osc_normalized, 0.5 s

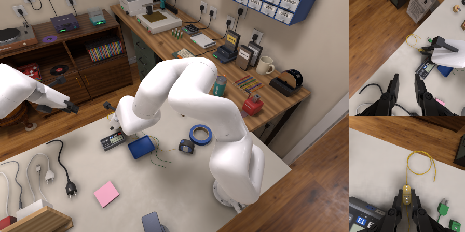R 554 25 810, 42 27 -87, 54 -84 0, 16. L 573 191 981, 15 -40 -91, -58 -78 25, 32. Camera -89 -28 1583, 59 -24 -78, -37 -93 0

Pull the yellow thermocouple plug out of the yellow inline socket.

[-0.008, 0.000, 0.141, 0.002, -0.006, 0.080, 1.00, 0.011, -0.024, -0.020, 0.006, 0.088, 0.113, 0.29]
